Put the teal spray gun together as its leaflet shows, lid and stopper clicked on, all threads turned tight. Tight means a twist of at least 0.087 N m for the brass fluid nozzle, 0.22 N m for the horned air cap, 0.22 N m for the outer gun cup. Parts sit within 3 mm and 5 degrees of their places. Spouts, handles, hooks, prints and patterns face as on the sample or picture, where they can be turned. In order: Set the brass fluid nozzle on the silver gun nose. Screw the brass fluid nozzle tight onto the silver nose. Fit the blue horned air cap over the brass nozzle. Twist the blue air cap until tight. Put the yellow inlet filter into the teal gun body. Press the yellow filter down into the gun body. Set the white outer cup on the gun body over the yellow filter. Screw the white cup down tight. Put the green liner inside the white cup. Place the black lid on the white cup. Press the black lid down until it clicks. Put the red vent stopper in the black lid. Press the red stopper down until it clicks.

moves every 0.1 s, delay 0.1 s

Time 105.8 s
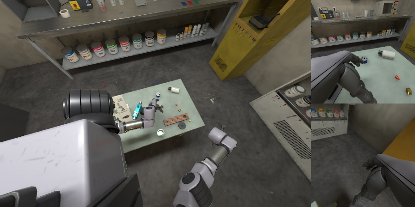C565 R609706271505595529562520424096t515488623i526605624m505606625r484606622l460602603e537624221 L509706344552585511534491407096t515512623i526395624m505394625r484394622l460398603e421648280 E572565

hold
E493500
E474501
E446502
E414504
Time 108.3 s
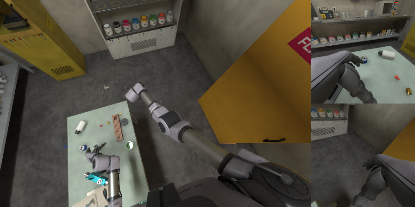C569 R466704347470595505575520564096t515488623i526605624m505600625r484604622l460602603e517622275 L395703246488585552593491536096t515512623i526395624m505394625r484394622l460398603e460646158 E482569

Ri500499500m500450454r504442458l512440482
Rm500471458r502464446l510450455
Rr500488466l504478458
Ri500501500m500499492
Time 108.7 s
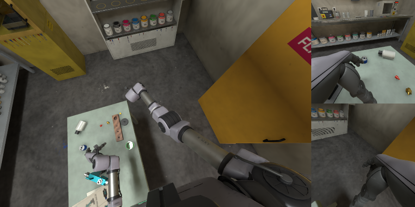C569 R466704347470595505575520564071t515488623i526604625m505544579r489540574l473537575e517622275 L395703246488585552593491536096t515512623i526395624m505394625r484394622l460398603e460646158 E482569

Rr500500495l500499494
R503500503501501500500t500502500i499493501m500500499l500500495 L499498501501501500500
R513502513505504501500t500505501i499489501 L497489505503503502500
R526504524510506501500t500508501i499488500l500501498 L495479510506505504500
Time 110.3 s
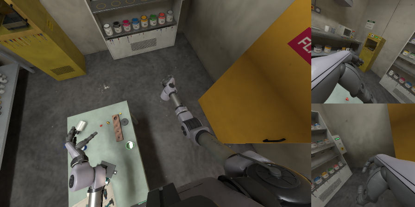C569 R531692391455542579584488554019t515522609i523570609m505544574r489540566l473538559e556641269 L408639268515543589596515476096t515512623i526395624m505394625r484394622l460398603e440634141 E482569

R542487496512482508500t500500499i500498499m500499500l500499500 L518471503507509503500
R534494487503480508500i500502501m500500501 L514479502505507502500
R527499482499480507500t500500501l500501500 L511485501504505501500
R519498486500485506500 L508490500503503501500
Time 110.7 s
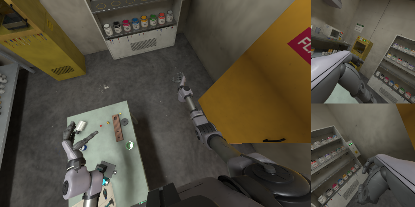C569 R546688386431529566567492574019t515522608i523570610m505543575r489540566l473537559e577644264 L415628268524537590592521467096t515512623i526395624m505394625r484394622l460398603e437632139 E482569

R508498494500492503500 L503495501
R500499499
R500500500e496502498
Re493503497
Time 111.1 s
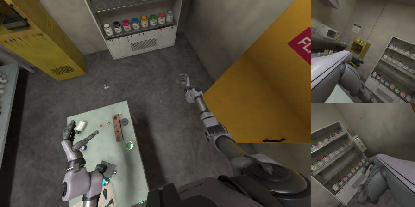C569 R548688384425527561561493579019t515522609i523570610m505543575r489540566l473538559e580643263 L415627269525536590592522466096t515512623i526395624m505394625r484394622l460398603e439632139 E482569

hold
Re493503497
R502502496498498501500e492505493
R505505492496496501500e494505490
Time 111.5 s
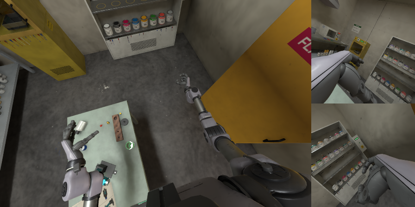C569 R548688384425528560561494579019t515522609i523570610m505543575r489540566l473538559e578645261 L415627269525536590592522466096t515512623i526395624m505394625r484394622l460398603e439632139 E482569

R508506490494496501500e500504490
R507505490494496501500
R507505490494496501500
R507507489494495501500
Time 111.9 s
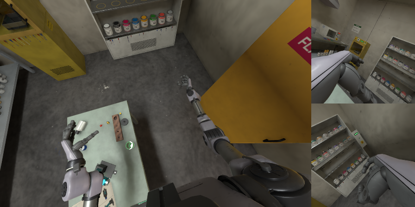C569 R551690379421531552555502583019t515522609i523570610m505543575r489540566l473538559e579646258 L415627269525536590592522466096t515512623i526395624m505394625r484394622l460398603e439632139 E482569

R507506490494495501500
R507505490494495501500
R511510485490494500500
R521519473481494500500
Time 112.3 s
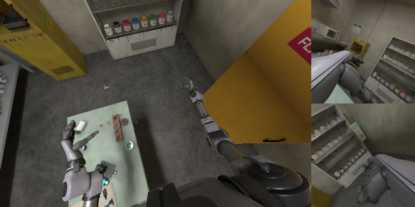C569 R554693374417535543549511587019t515522609i523570610m505543575r489540566l473538560e585645255 L415627269525536590592522466096t515512623i526395624m505394625r484394622l460398603e439632139 E482569

R530527462473495499500
R533529458470498497500
R534527460470503495500
R538526460470507492500
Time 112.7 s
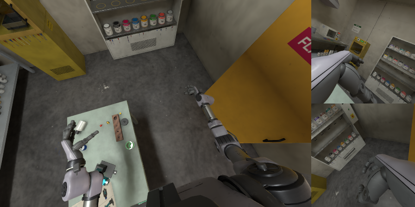C569 R567705358416550522546543578019t515522609i523570610m505543575r489540566l473538560e595644248 L415627269525536590592522466096t515512623i526395624m505394625r484394622l460398603e438632139 E482569

R541525460471510490500
R542521461474514489500
R543518461475517487500
R543514461477519486500
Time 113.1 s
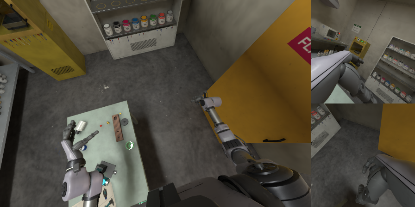C569 R586716339428569511566561545019t515522609i523570610m505543575r489540566l473538560e602642243 L415627269525536590592522466096t515512623i526395624m505394625r484394622l460398603e439632139 E482569

R544510462479521484500
R545506462482522482500
R545502461484524480500
R542498462486525479500
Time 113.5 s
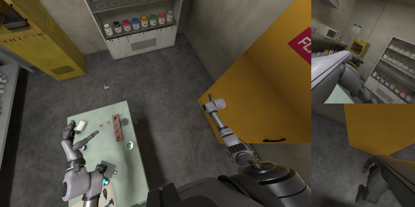C569 R609720320456589508589545496019t515522609i523570610m505543575r489540566l473538560e606641238 L415627269525536590592522466096t515512623i526395624m505394625r484394622l460398603e439632139 E482569

R539494464489525478500
R535491465492524477500
R530489468494522478500
R522489474496519481500
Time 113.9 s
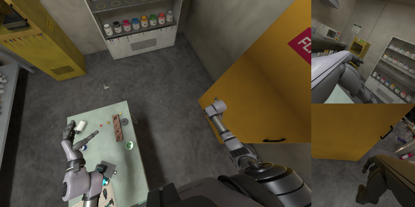C569 R627717305490599506590511459019t515522609i523570610m505543575r489540566l473538560e606641234 L415627269525536590592522466096t515512623i526395624m505394625r484394622l460398603e439632139 E482569

R514492482497513486500
R506496491498507493500
hold
hold
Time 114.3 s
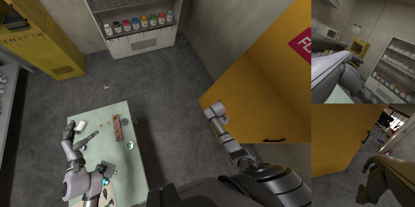C569 R631714300504600504585499447019t515522609i523570610m505543575r489540566l473538560e605642233 L415627269525536590592522466096t515512623i526395624m505394625r484394622l460398603e439632139 E482569

hold
hold
hold
B500500502
B500500507
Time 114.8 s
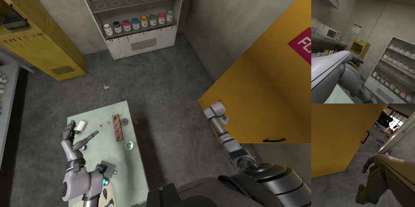C569 R631714300504600504585499448019t515522609i523570610m505543575r489540566l473538560e605642233 L415627268525536590592522466096t515512623i526395624m505394625r484394622l460398603e439632139 E482569

B500500514
B500500521
B500501526
B499501532
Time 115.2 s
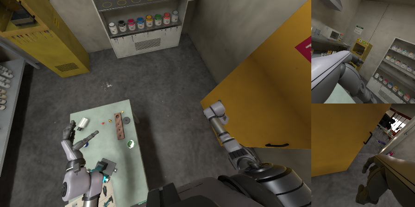C569 R626713298504600504586499448019t515522609i523570610m505543575r489540566l473538560e601641231 L411626264524536590592522467096t515512623i526395624m505394625r484394622l460398603e435631135 E482569

B499501538
B499500543
L500500500 B500500549
B500501554
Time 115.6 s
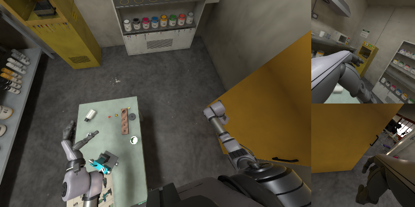C569 R628714300504600504587499450019t515522609i523570610m505543575r489540566l473538560e604642233 L413627264523536591592522469096t515512623i526395624m505394625r484394622l460398603e440632134 E482569

B499501560
B499501562
B499501567
B499501570
